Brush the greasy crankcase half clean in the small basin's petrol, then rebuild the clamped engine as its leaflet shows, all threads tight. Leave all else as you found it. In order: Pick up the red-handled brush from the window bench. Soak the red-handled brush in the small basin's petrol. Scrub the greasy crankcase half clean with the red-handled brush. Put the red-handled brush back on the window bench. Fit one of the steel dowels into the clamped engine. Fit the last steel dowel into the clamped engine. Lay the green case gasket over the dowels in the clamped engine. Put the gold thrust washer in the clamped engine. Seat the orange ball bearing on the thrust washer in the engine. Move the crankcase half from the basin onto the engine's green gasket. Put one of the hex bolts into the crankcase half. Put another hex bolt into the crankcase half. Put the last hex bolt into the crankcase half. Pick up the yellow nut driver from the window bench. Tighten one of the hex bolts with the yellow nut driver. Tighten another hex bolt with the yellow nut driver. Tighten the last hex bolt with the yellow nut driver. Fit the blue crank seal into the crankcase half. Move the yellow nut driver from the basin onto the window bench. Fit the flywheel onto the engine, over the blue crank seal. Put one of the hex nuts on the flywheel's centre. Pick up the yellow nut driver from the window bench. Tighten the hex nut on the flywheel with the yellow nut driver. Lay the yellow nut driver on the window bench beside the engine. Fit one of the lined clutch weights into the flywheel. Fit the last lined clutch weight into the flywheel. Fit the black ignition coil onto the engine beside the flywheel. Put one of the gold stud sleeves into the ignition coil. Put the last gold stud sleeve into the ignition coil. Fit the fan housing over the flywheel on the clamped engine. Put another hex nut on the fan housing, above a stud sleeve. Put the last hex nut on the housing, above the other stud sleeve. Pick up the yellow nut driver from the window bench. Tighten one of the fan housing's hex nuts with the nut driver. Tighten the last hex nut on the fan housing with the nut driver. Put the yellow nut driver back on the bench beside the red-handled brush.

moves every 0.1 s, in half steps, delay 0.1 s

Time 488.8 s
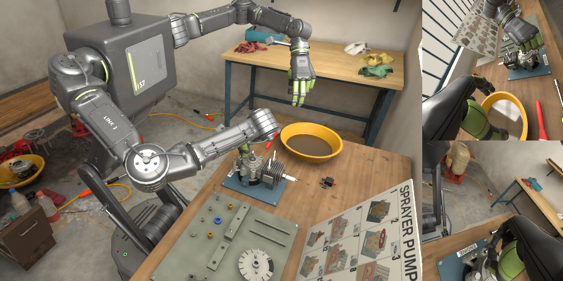C537 R524638422498599510489490599000t517535606i519555608m507545563r490543556l478542551e464600360 L572611463500600499500501600077t515499624i524408625m506407625r490459566l479461560e531558549

hold
hold
hold
hold
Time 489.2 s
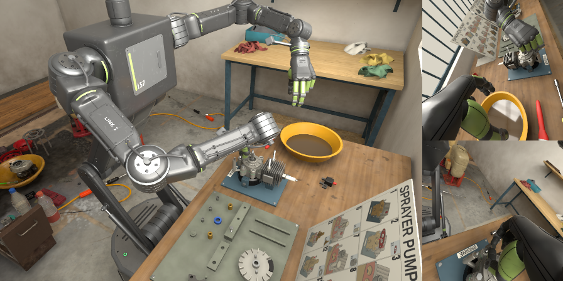C537 R524639422497599512490488599000t517535606i519555608m507545563r490543556l478542551e464601361 L572611463500600499500501600077t515499624i524408625m506407625r490459566l479461560e531558549

R498498498
R498500498
R498500500
R498502500
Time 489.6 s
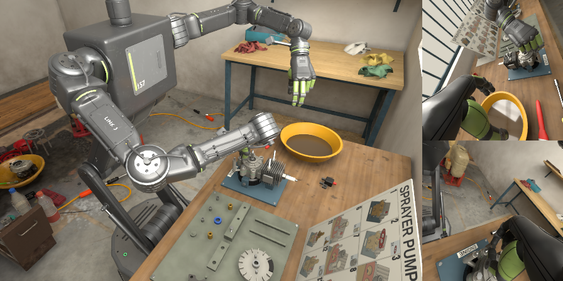C537 R524639422497599512490488599000t517535606i519555608m507545563r490543556l478542551e464601361 L572611463500600499500501600077t515499624i524408625m506407625r490459566l479461560e531558549

hold
R496500500
hold
R496500500
